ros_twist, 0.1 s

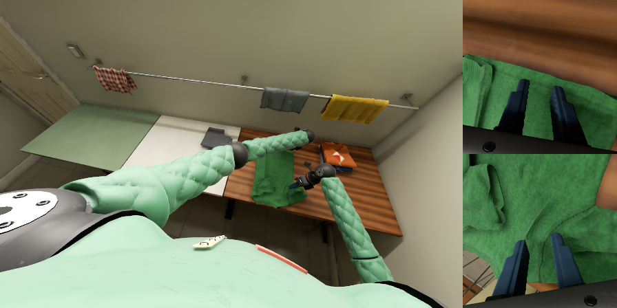R 579 -240 62, -6 44 -90, 46 -79 -41, 26. L 871 -178 52, 24 41 -88, 1 -91 -42, 25. Base. Camera 135 12 896, 57 14 -81, 24 -97 -1

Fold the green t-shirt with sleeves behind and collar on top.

right_twist: {linear: {x: 0.016, y: -0.109, z: -0.003}, angular: {x: -0.40, y: -0.26, z: 0.04}}
right_gripper: {position: 0.026}
left_twist: {linear: {x: 0.001, y: -0.105, z: -0.004}, angular: {x: -0.50, y: 0.01, z: 0.00}}
left_gripper: {position: 0.025}
cmd_vel: {linear: {x: 0.000, y: 0.000}, angular: {z: 0.00}}
